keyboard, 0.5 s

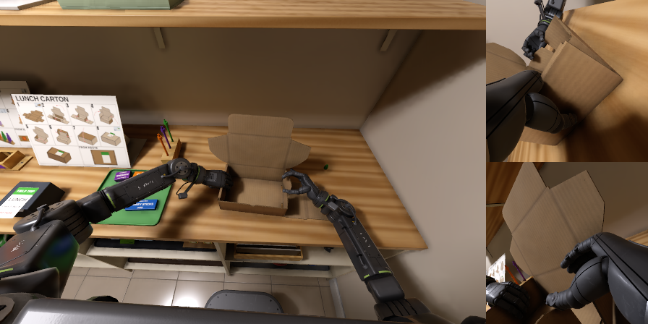R 153 541 359, -99 10 9, 5 -32 94, 38, tips 13 10 105, 18 60 105, 4 62 106, -6 66 104, -32 104 71. L -79 604 373, 21 95 24, -98 19 9, 8, tips 12 -36 104, 18 -56 104, 3 -58 104, -11 -57 102, -24 -66 91. Base. Head 3 50. Camera 631, 0 77 64, 100 0 0

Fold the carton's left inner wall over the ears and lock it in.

R> a4 r38 w1 i2 q1 l2 x1 thumb -1 1 0 L> r1 i1 j6 x8 thumb 6 -26 -24 index -1 19 -7 middle 0 11 -3 ring 0 5 -2 little 0 2 0
